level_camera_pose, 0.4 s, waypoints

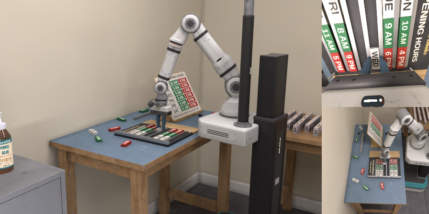R 3 636 2157, 0 100 0, -83 0 56, 23. Base. Camera 669, 0 24 97, 100 0 0
R501659789500600500417500556023 B500500500

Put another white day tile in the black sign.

R501659789500600499417500556038
